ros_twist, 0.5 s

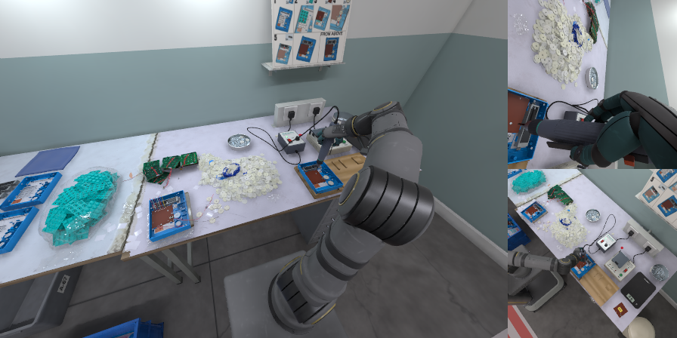R 433 -285 193, 40 -33 -86, 65 76 1, 33, tips 13 14 105, 20 60 105, 5 60 105. Base. Head -17 45. Camera 17 134 574, 68 -21 -71, -29 -96 0

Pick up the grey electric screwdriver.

twist: {linear: {x: 0.045, y: 0.042, z: 0.100}, angular: {x: 0.00, y: -0.04, z: 0.00}}
gripper: {position: 0.016}
thumb: {thumb_x: 0.002, thumb_y: 0.040, thumb_z: -0.015}
index: {index_x: -0.002, index_y: -0.021, index_z: -0.006}
middle: {middle_x: -0.001, middle_y: -0.022, middle_z: -0.008}
cmd_vel: {linear: {x: 0.000, y: 0.000}, angular: {z: 0.000}}
head: {pan: 0.00, tilt: 0.00}
